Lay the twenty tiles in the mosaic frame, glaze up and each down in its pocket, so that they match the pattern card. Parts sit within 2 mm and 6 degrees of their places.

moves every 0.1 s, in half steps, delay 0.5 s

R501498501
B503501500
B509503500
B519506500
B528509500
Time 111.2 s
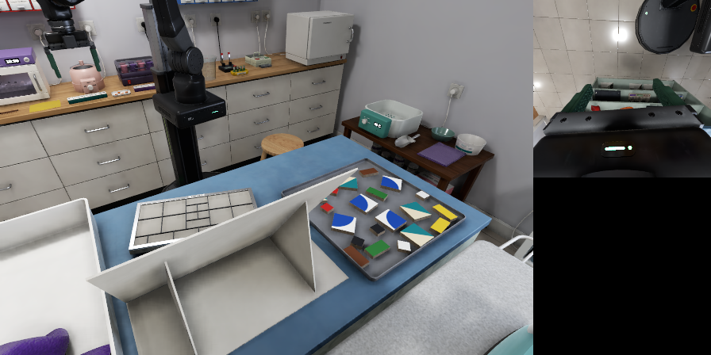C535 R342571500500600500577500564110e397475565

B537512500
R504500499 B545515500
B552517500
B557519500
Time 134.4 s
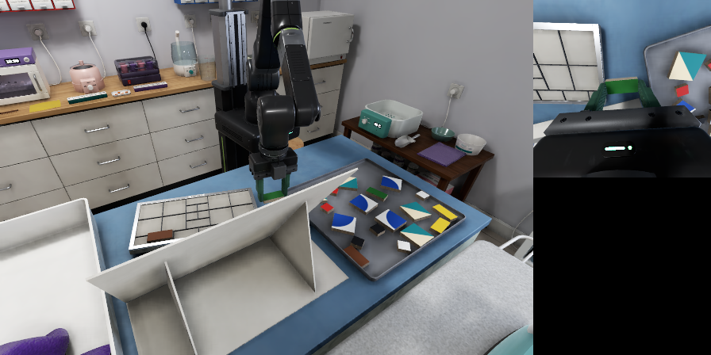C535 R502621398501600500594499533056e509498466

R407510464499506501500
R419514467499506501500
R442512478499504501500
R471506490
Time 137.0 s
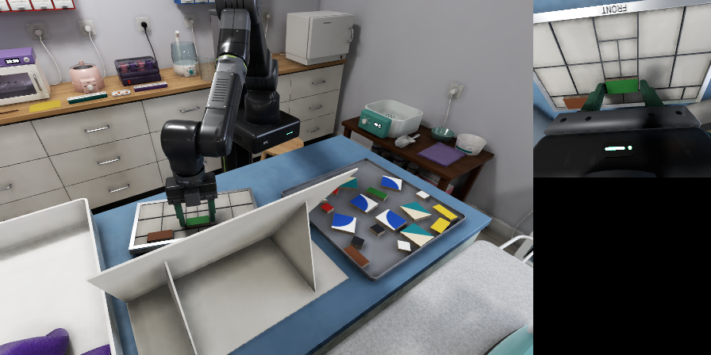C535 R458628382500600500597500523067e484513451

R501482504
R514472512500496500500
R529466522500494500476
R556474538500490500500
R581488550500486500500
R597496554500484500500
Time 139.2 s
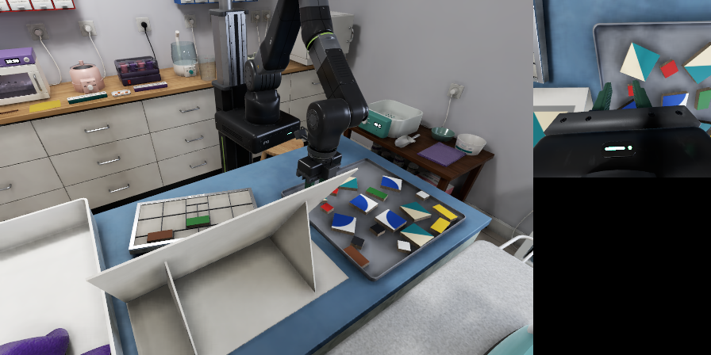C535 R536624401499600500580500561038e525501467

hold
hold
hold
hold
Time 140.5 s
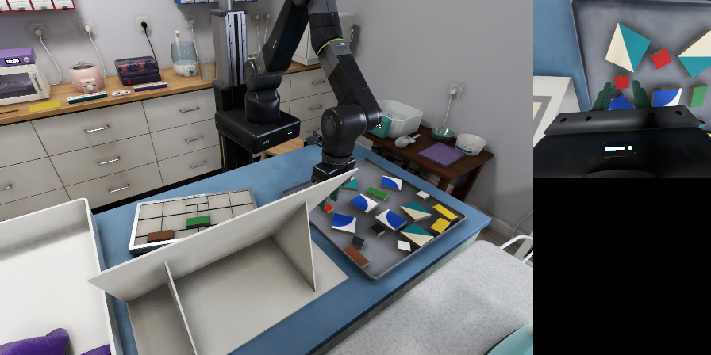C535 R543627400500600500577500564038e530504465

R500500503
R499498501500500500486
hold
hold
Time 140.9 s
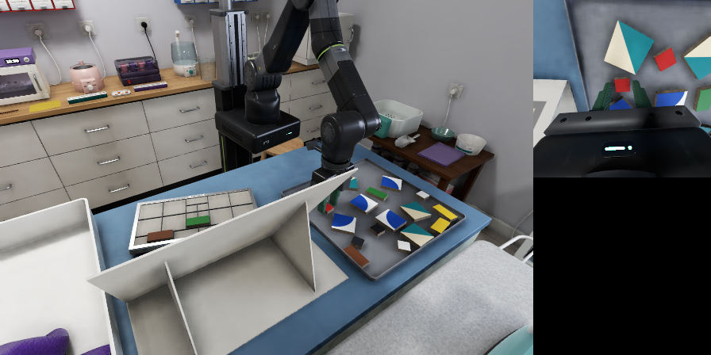C535 R543631399500600500578500563038e530506464

hold
hold
hold
R500488503500500500490
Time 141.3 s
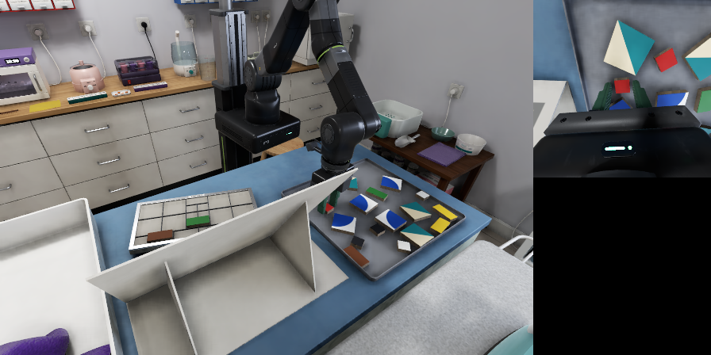C535 R543631399500600500578500563038e531506463

R500476503500500500490
R493458504500500500490
R479448507500504500500
R449458510500508500500
R420478515500512500500
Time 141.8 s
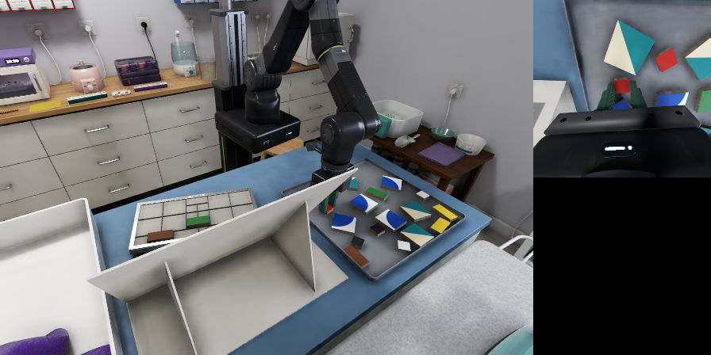C535 R543631399500600500578500563026e531506463

R399492516500516500500
R391496516500516500500
R387500512500516500500
R385498508499516501500
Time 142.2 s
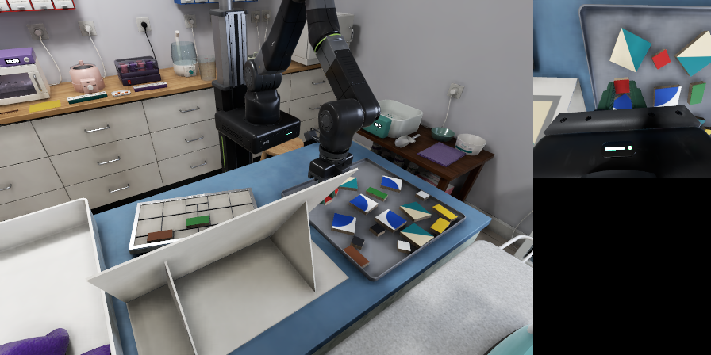C535 R540622400500600500579500561026e528502467

R385498505500516503500
R387498503501518501500
R387500498500518500500
R386500493499516501500
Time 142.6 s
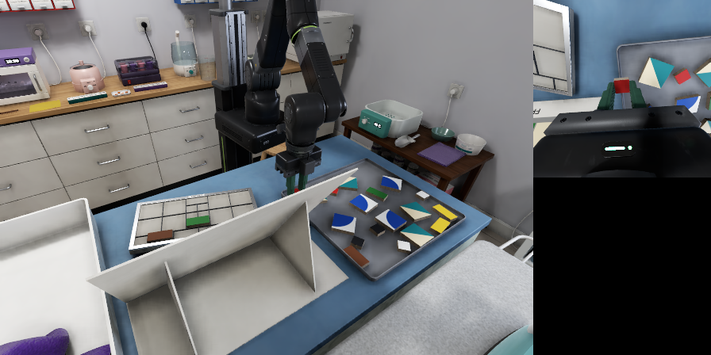C535 R518621403501600500585500552026e517497469

R387500489500516503500
R390502486501516501500
R397510485500516500500
R410516484499514501500
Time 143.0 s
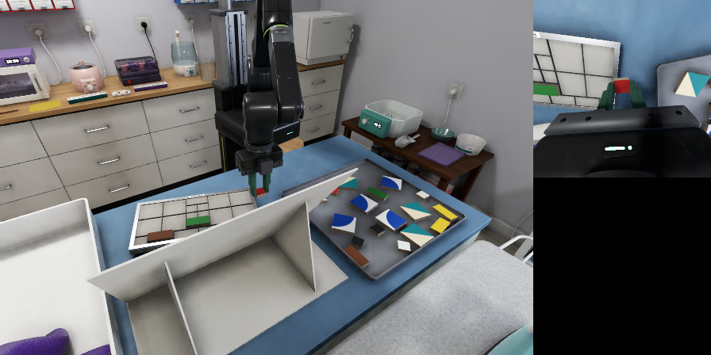C535 R493621403500600500591500541026e505496468

R439512489499510501500
R468506495499506501500
hold
hold
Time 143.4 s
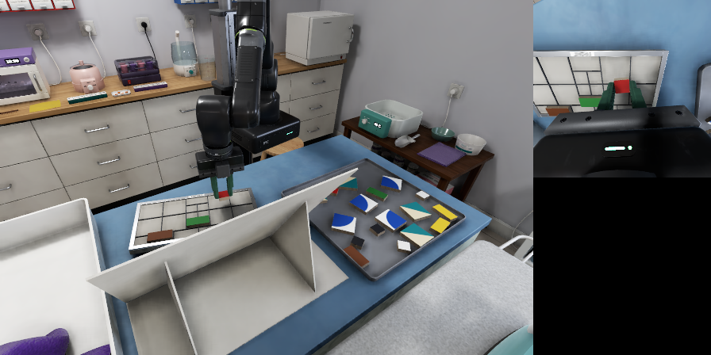C535 R469622400500600500595500530026e492498464

R501498501
hold
R500500503500500500507
R501504501
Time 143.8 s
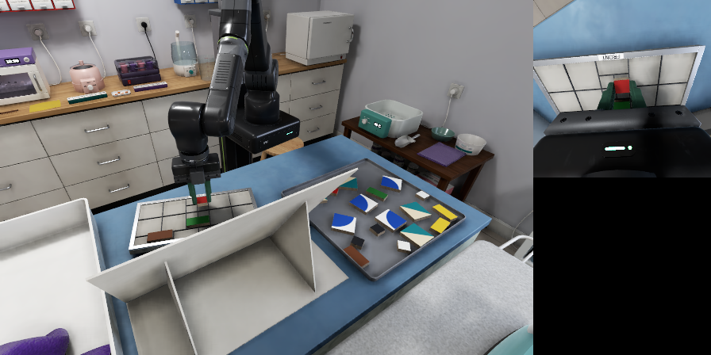C535 R458624398500600500597500523026e485502461

R501510501
R501512501
R501512504
R500510503
R501506501
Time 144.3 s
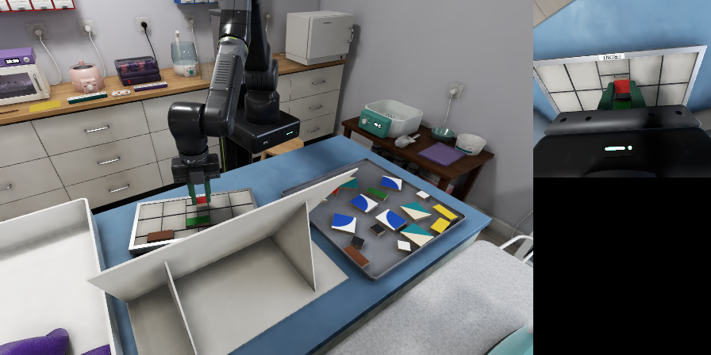C535 R458625398500600500597500523026e485502461

hold
hold
R500498503
hold
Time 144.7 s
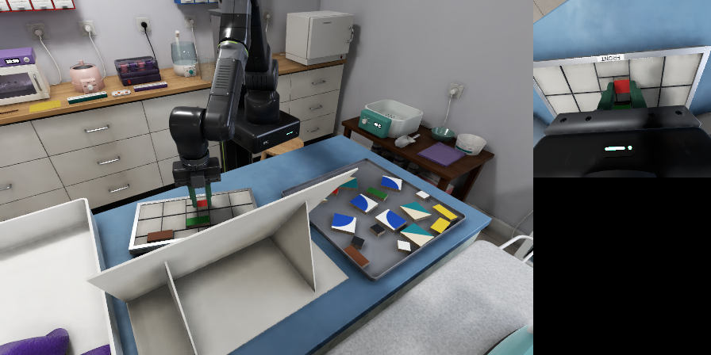C535 R458627398500600500597500523026e484504459

R500498503500500500510
R500498503500500500505
hold
hold
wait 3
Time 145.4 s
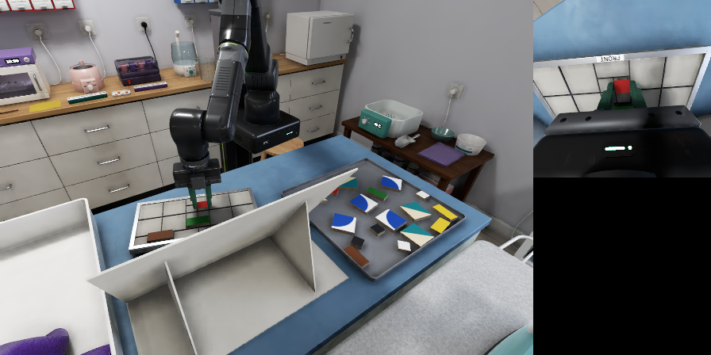C535 R458628398500600500597500523026e484504459

hold
R501492501500500500536
R503482503
R517472506500494500500
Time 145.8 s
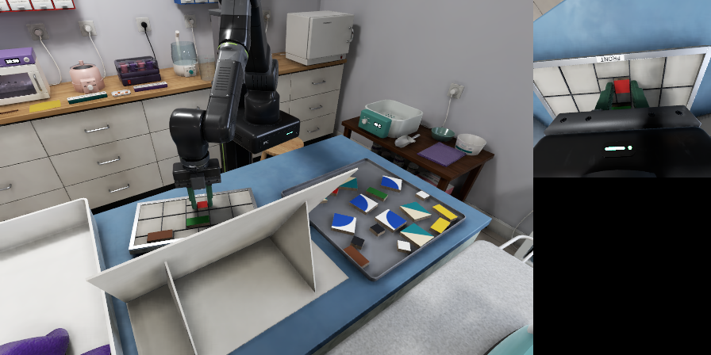C535 R458628398500600500597500523031e484504459

R535468511500488500500
R563476517500480500500
R590488522500474500500
R606496523500470500500
R611498521500468500500
R613500519500468500500
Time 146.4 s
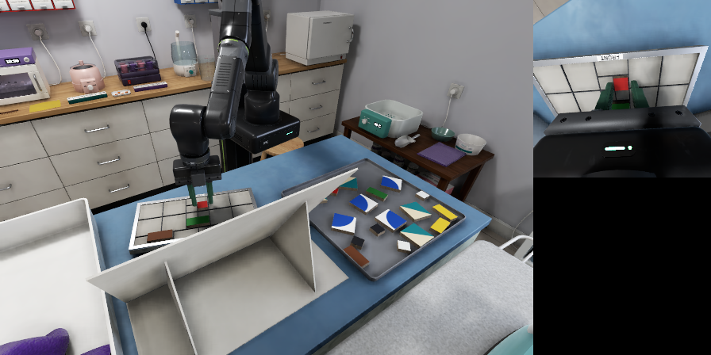C535 R459625398500600500597500525035e485502460

R614498515499468499500
R614498512500468497500
R613498508501468499500
R612500501500468500500
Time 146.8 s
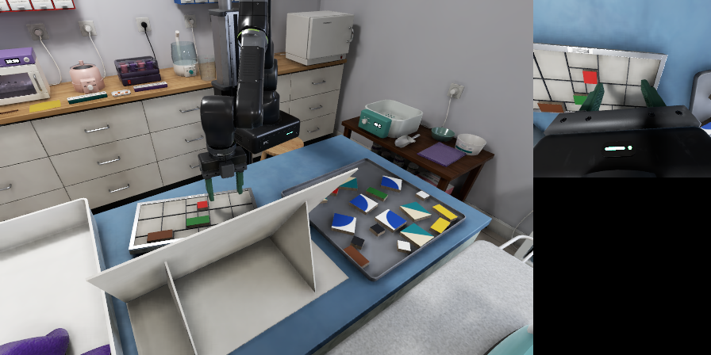C535 R477622402499600500591501542067e495498465

R613498494500468500500
R613498485499468499500
R609498475499470499500
R603502462501470499500
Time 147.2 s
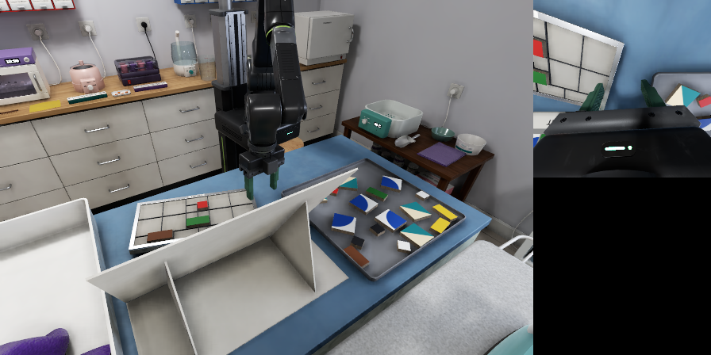C535 R504622405500600500576500565067e511496468

R597506448501468499500
R580516437499470499500
R561520436499472499500
R538516453499480499500
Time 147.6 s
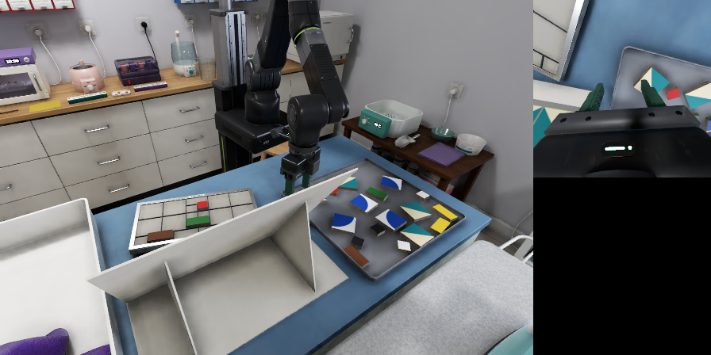C535 R528622402499600499559501581067e523499468

R518510472499490499500
R504502490499496499500
hold
hold
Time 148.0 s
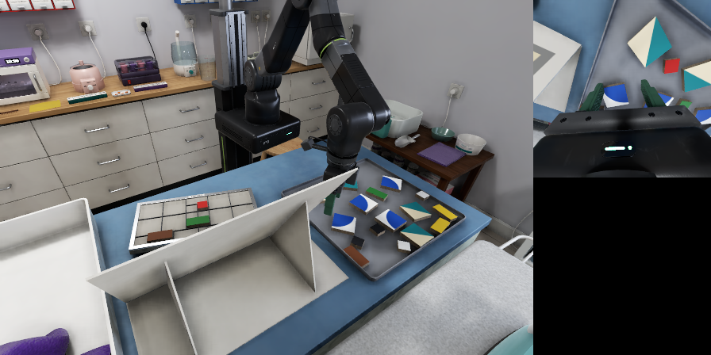C535 R546624392499600500542500591067e531507463

hold
R499506501
R500514503
R500518503
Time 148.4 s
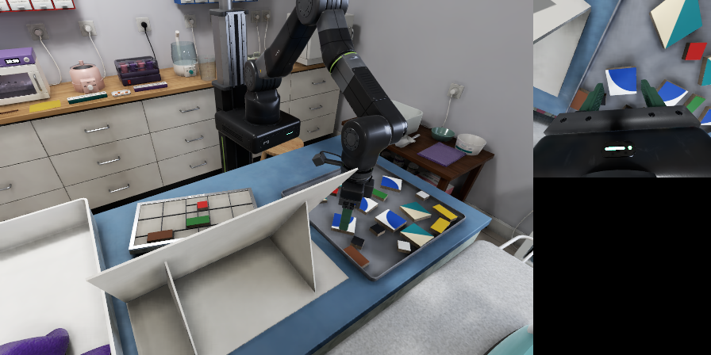C535 R551627385500600500532500595067e534514458

R500514503
R499510501
R499508501
hold
hold
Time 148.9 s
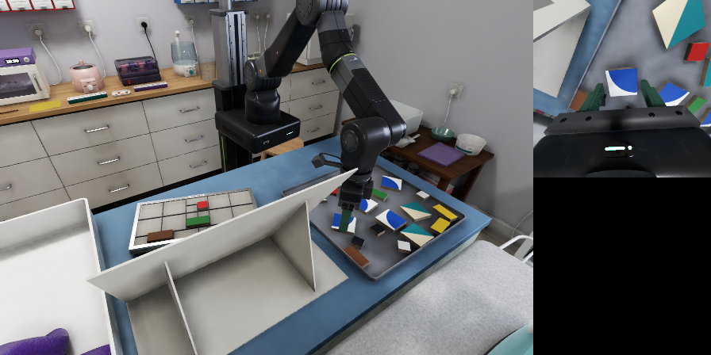C535 R551628385500600500532500595067e534514458

R500498503500500500486
hold
hold
hold
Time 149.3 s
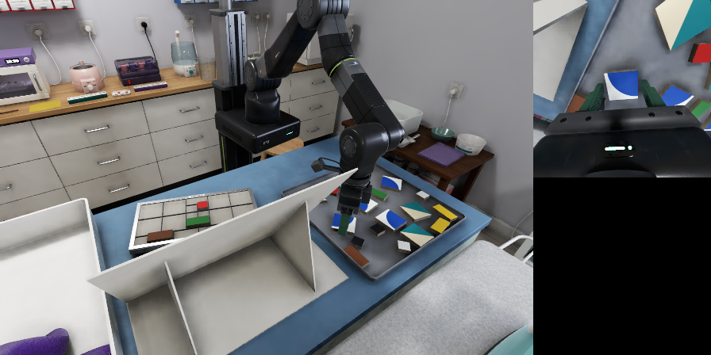C535 R551631385500600500532500595067e534516457

hold
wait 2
R500498503500500500496
hold
hold
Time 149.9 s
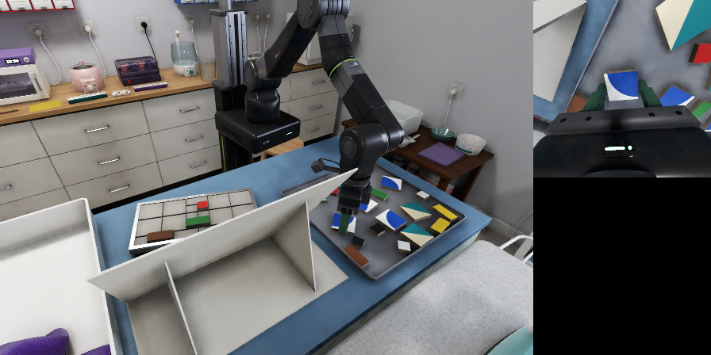C535 R551631385500600500532500595057e534516457

R500488503500500500490
R500476503
R497456508500502500500
R490446518500506500500
R472456540500512500500
R452478560500516500500
R434492567500520500500
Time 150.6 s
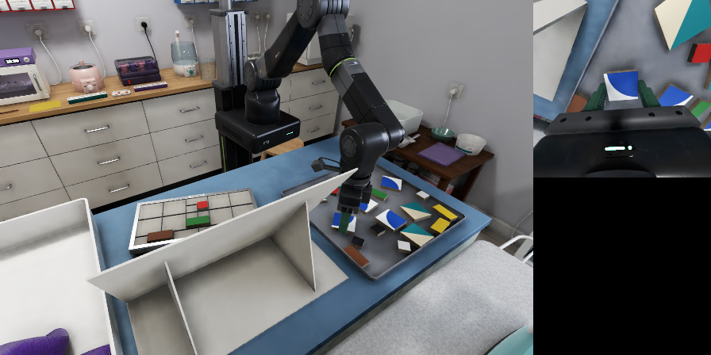C535 R551630385500600500532500595056e534516457

R421496565500522500500
R410498556501522501500
R403498546501522501500
R400498535501522501500
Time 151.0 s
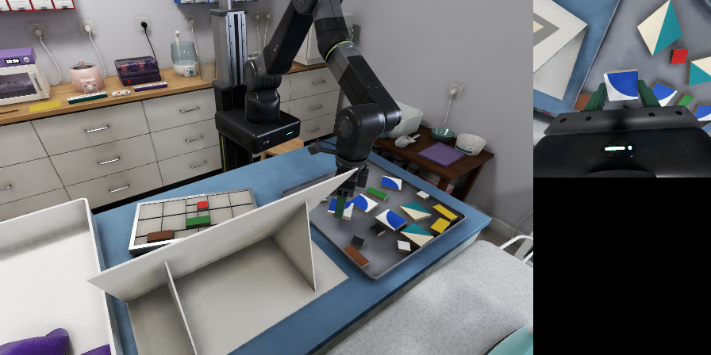C535 R547621391500600500538500592056e531508462

R398498526500522500500
R395498518499522501500
R394498511499522501500
R394498505500522500500
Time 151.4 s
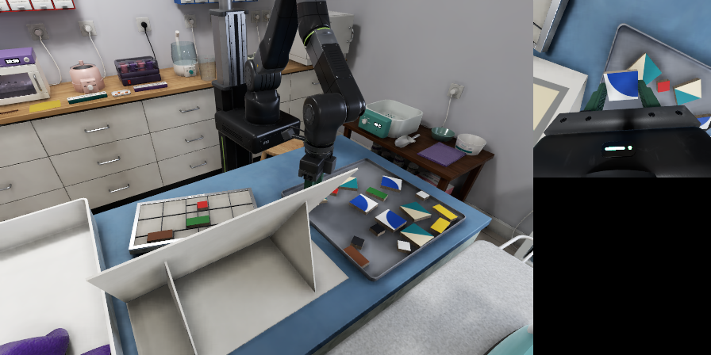C535 R529621403500600500552500585056e523499469

R395498501501522501500
R395498498501522501500
R395498492499522501500
R396498489499522501500
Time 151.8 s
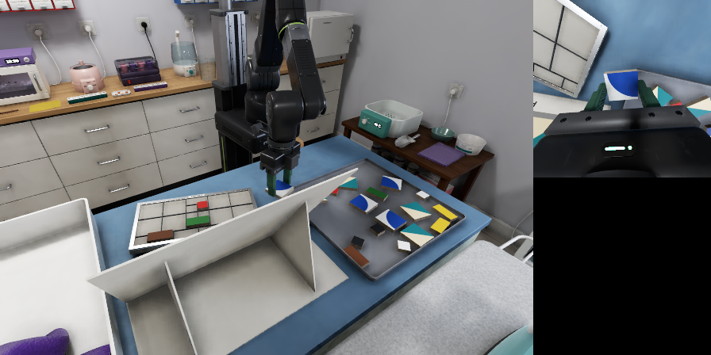C535 R507621408500600500566500575056e512494471

R396498487500520500500
R396498484500522500500
R397498482500522503500
R399496481500522503500
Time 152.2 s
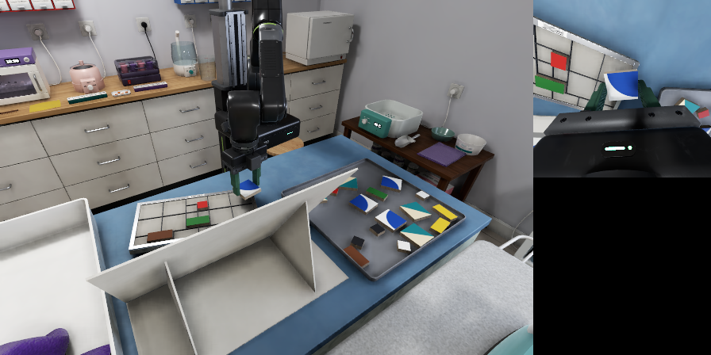C535 R485621407500600500577499564056e500494469

R397498480500522500500
R397500477500522500500
R400504474499522501500
R407510476499520501500
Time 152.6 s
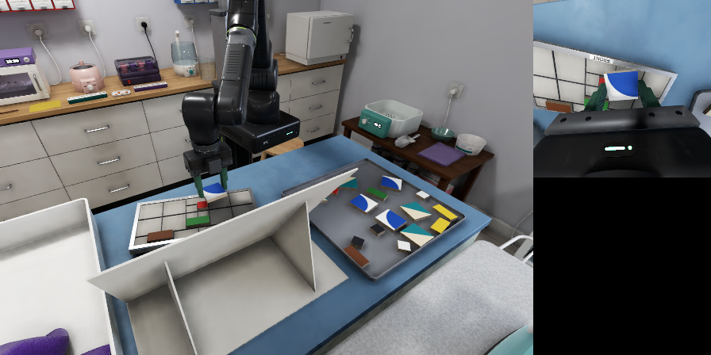C535 R462621403501600500587499550056e488497466

R418514479499518501500
R445512486499514501500
R472506494500508500500
R490502498
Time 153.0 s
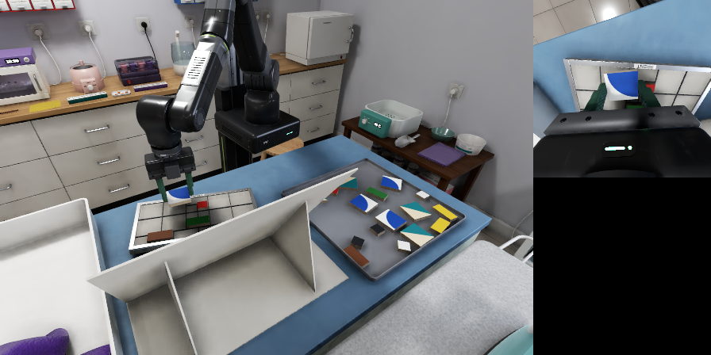C535 R440621398500600501594499535056e476503462

hold
R500498500499500501500
R501496501
hold
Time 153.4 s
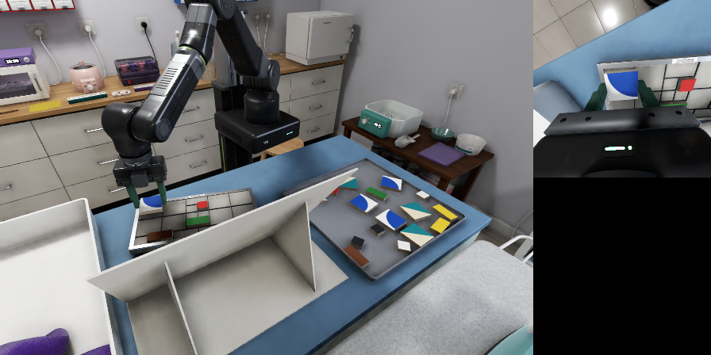C535 R425624394500600500597500524056e467511457

hold
hold
hold
R503498503
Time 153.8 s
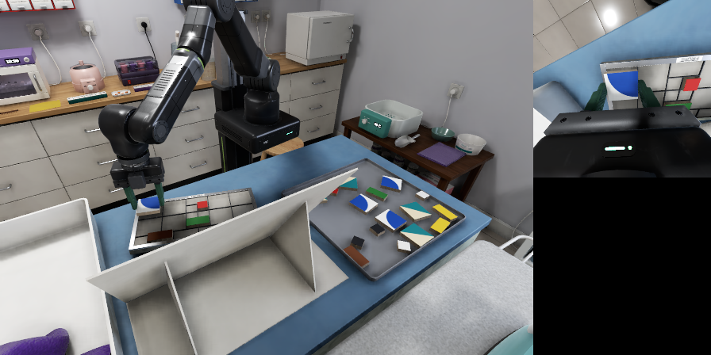C535 R424625394500600500597500523056e466512457

hold
R501498501
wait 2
R500504503500500500506
R501510504
R501512504
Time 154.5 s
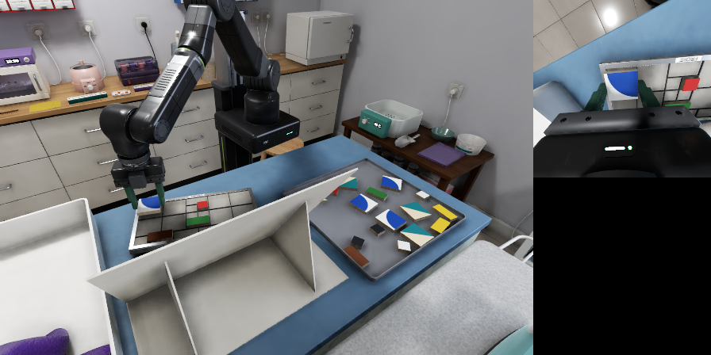C535 R424624394500600500597500523056e466512457

R500512503
R500510503
R500506503
hold
hold
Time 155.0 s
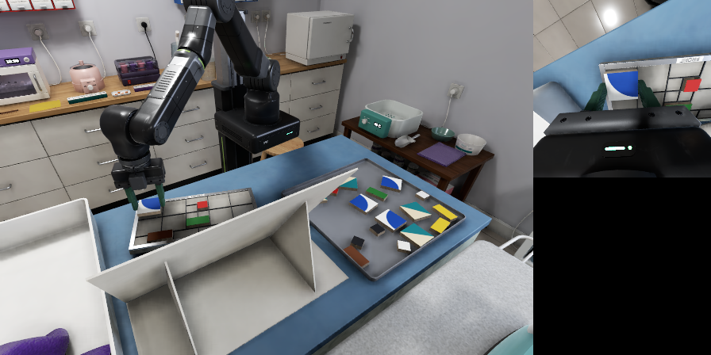C535 R424626394500600500597500523056e466512456

R501498501
hold
R501498501500500500510
R501498501500500500505
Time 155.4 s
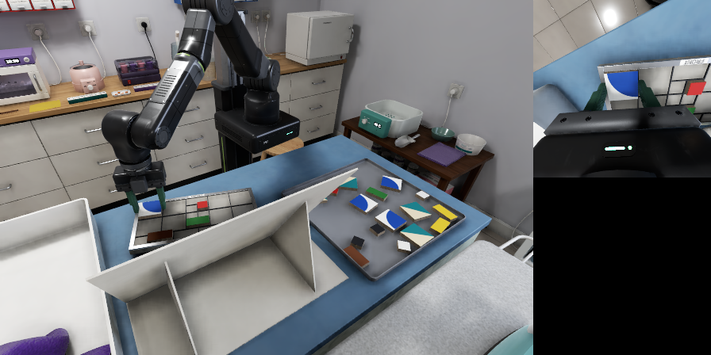C535 R424628394500600500597500523057e466513456

hold
hold
R500498503
hold
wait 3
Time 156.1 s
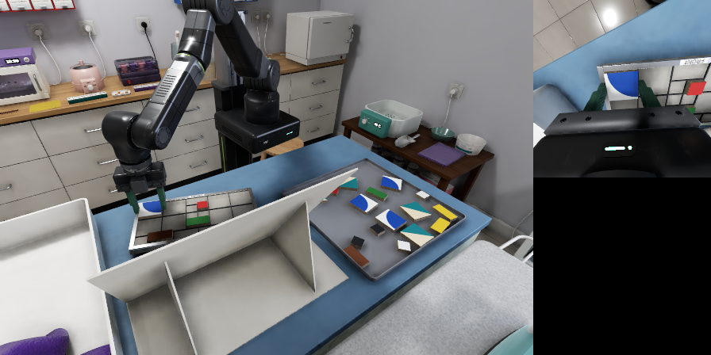C535 R424628394500600500597500523066e466513455

hold
R501492501
R503484503
R515472507500504500500
R531468515500510500475
R559474524500516500500
R583488531500522500500
